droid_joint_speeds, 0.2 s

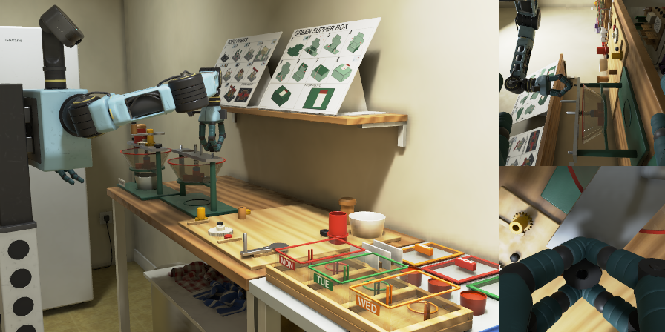R joints 107 45 -94 98 -77 96 -157, 481 -183 226, 0 0 -100, 87 50 0, 0, tips 20 -1 129, 19 6 130, -19 5 130, -19 -5 130. L joints 71 129 -128 130 -13 76 39, 164 236 155, 21 -98 3, 3 -3 -100, 112, tips 19 66 131, 19 -66 131, -19 -66 131, -19 66 131. Torso joints 718. Base. Camera -420 -1678 448, 57 81 -16, 82 -57 -1

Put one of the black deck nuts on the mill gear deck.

[-0.02, 0.00, -0.01, 0.01, -0.02, -0.02, 0.00, 1.00, 0.000, 0.000, 0.000, 0.000, 0.000, 0.000, 0.000, 0.000, 0.000, 0.000, 0.000, 0.000, 0.00, 0.00, 0.00, 0.00, 0.00, 0.00, 0.00, 0.00, 0.000, 0.000, 0.000, 0.000, 0.000, 0.000, 0.000, 0.000, 0.000, 0.000, 0.000, 0.000, 0.000, 0.000, 0.000, 0.00]
